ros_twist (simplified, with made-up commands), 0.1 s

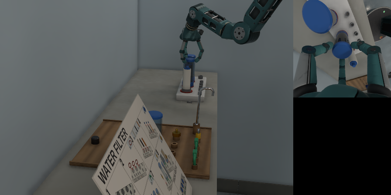R 519 -227 168, 0 0 -100, -68 74 0, 54, tips 0 -35 152, 30 17 152, -31 18 153. Base. Camera -17 1489 554, 38 -87 -31, -91 -41 1

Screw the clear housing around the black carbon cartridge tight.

twist: {linear: {x: -0.002, y: 0.000, z: 0.004}, angular: {x: 0.02, y: 0.01, z: -1.18}}
gripper: {position: 0.037}
thumb: {thumb_x: 0.000, thumb_y: 0.062, thumb_z: -0.027}
index: {index_x: -0.064, index_y: -0.042, index_z: -0.029}
middle: {middle_x: 0.070, middle_y: -0.040, middle_z: -0.029}
cmd_vel: {linear: {x: 0.000, y: 0.000}, angular: {z: 0.00}}
